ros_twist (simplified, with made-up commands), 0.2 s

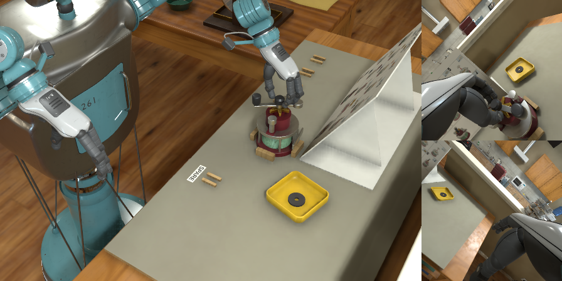R 432 -305 315, 0 0 -100, 100 0 0, 96, tips 15 -12 123, 21 106 124, 4 106 125. L 566 199 161, -1 0 -100, -99 13 1, 29, tips 15 -25 124, 23 -69 125, 7 -69 125. Base. Camera 993 -702 944, -42 60 -68, 83 55 -3

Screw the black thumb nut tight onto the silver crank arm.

right_twist: {linear: {x: 0.000, y: 0.000, z: 0.000}, angular: {x: 0.00, y: 0.00, z: 0.00}}
right_gripper: {position: 0.096}
right_thumb: {thumb_x: 0.000, thumb_y: 0.000, thumb_z: 0.000}
right_index: {index_x: 0.000, index_y: 0.000, index_z: 0.000}
right_middle: {middle_x: 0.000, middle_y: 0.000, middle_z: 0.000}
left_twist: {linear: {x: 0.001, y: -0.003, z: 0.002}, angular: {x: 0.01, y: 0.00, z: 1.87}}
left_gripper: {position: 0.029}
left_thumb: {thumb_x: 0.000, thumb_y: 0.000, thumb_z: 0.000}
left_index: {index_x: 0.000, index_y: 0.000, index_z: 0.000}
left_middle: {middle_x: 0.000, middle_y: 0.000, middle_z: 0.000}
cmd_vel: {linear: {x: 0.000, y: 0.000}, angular: {z: 0.00}}
